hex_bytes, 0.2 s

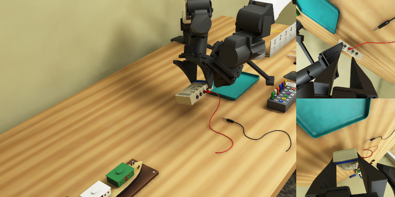R 131 564 1064, -17 86 -49, 72 -23 -65, 60. L 174 514 987, -55 62 56, -45 35 -82, 36. Camera 629, -4 49 87, 100 8 0

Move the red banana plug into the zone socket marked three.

8337FA91696F7D67F856487385C6E37F780381D692
